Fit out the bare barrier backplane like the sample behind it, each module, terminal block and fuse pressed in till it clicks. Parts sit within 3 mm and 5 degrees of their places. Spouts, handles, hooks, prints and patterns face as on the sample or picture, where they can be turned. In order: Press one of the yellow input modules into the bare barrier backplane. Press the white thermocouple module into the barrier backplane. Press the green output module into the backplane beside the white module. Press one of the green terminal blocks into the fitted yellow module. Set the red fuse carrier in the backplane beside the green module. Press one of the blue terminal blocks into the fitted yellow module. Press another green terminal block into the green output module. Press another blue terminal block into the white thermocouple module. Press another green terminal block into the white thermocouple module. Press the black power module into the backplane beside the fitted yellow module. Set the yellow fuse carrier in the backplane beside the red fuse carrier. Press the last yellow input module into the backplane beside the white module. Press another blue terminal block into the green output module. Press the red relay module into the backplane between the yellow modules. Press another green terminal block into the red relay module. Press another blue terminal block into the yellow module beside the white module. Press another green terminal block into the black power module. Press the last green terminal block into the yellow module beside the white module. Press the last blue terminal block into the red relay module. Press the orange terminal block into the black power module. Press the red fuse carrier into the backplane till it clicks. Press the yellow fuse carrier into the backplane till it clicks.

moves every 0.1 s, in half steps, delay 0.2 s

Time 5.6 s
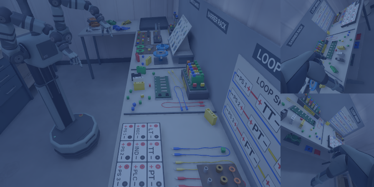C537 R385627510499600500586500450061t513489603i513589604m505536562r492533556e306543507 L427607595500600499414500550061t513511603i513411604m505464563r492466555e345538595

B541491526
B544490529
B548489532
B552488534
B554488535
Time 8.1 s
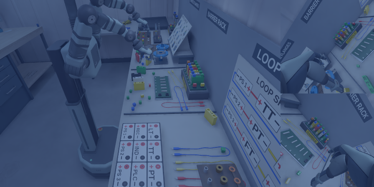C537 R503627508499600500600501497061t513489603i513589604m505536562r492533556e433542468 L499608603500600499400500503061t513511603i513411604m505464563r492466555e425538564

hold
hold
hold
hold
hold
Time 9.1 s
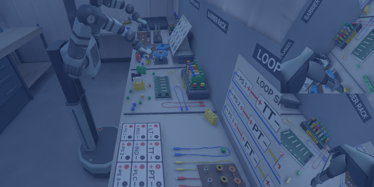C537 R503627508499600500600501497061t513489603i513589604m505536562r492533556e434542468 L499608603500600499400500503061t513511603i513411604m505464563r492466555e424538565

R492502504500492500500t500505501i500495501 L504510492500494500500t500495501i500505501e498498504
R490508508500484500500t500508501i500492501 L512522482500490500500t500492501i500508501e514506486
R490514510500476500500t500511501i500490501 L522536470500484500500t500489501i500510501
R488518512500470500500t500510500i500490500 L530550462500478500500t500490500i500510500
R486520516500466500500t500507499i500495500 L536560454502474498500t500493499i500505500e540522456
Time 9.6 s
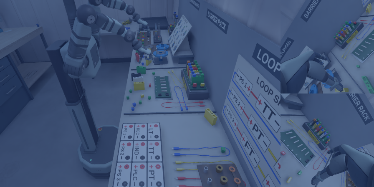C537 R501628510499600499600501506052t513495604i513582605m505536562r492533556e434543466 L501611601500600499400500497052t513505604i513418605m505464563r492466555e425538564

R482520518502462500500t500505499i500495500 L540568450502470498500t500495499i500505500e544528454
R480520520502462500500t500504500i500491500 L542574448500468500500t500498500i500504500e544528466
R482520520500462498500t501522498i502473496m500500498r500500498 L542576448500468500500i500501500e544526484
R484522520500462498500t500501500i499500500m499500500r500501500 L542576450500468498500t500486499i500514499m500500498r500500499e546526498
R484520522500462500500i499508500m500500501 L538580454500470498500t499500500i500501500m500500499r500499500e554530506
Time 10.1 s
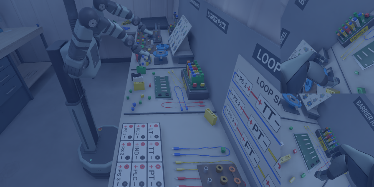C537 R498634515499600500593501538033t513507605i513569605m505536562r492533556e438545460 L512629589500600499404499471036t513495605i513428605m505464563r492466555e435545555

R484520520500464500500m500500501r500500501 L532584462500476500500t500501500i500501500r500500501e562536514
R482520520500464500500 L526586468500480500500t500504500i500495500m500500501r500500501e568542520
R482522520500464500500 L518584478500484500500e564546524
R484520520500462500500 L510576486500490498500i500498500e556548514
R482520522500462500500 L502562494e542542502
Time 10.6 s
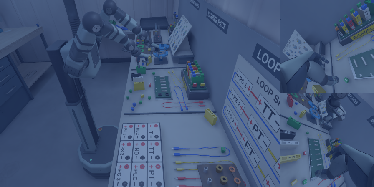C537 R494640520500600499574500567034t513507605i512571605m505536562r492534556e443550456 L521651578499600499414499450032t513492605i513431605m505464562r492466556e451554559

R482520520500462500500 L500542498e528530498
R480520520500462500500 L498520500e516518498
R482520520500464500500 Le506508500
R482520522502464500500 L496498500
R482522522500462500500
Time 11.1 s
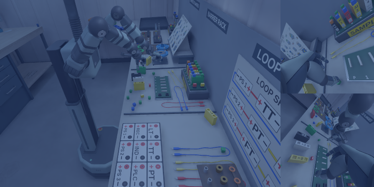C537 R490645526500600499546500589034t513507605i512571605m505536562r492534556e449555456 L523664577500600500415500447033t513492605i513429605m505464563r492466556e457560559

R484524520500462500500 L498498500
R484530520500464500500
R484544520500464500500
R484556518500466500500
R486568514500474500500
